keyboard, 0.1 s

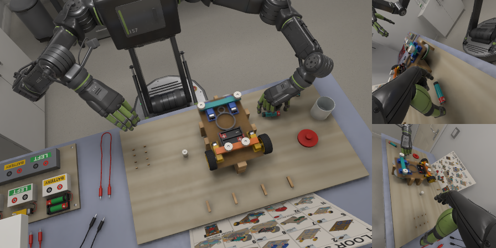R -271 652 382, 0 100 0, 86 0 -51, 96, tips 15 -12 123, 21 106 124, 4 106 125, -13 107 122, -28 104 102. L 225 841 471, 1 97 -23, 100 0 5, 54, tips 15 0 124, 15 -94 125, 6 -43 74, -10 -40 66, -22 -39 59. Base. Camera 1712, -10 89 45, 99 11 0

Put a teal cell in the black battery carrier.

L> f4 s1
